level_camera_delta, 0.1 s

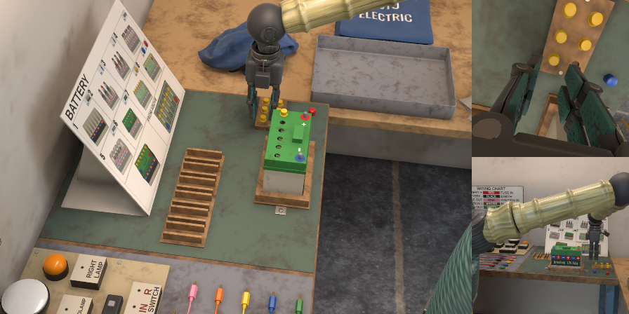R 82 1067 1250, 1 100 0, 99 -1 -15, 32. Camera 1133, 1 70 71, 100 -2 0

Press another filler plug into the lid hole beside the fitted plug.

R500500500500500500500
